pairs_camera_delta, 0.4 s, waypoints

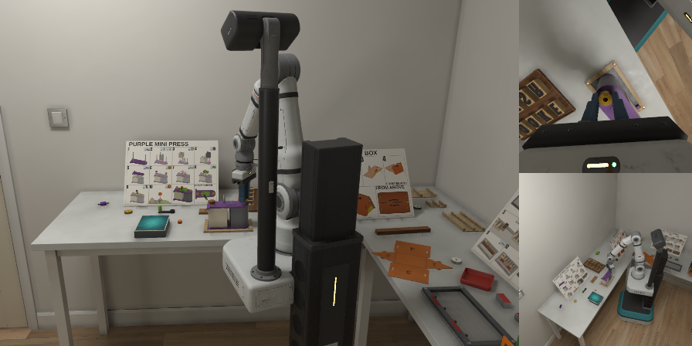R -59 98 1643, -1 95 30, -46 27 -85, 23. Base. Camera 711, 1 -95 -30

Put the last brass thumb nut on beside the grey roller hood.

position x=+0 y=+8 z=+2 grip=-23 | base forward=+0 left=+0 turn_left=+0.0
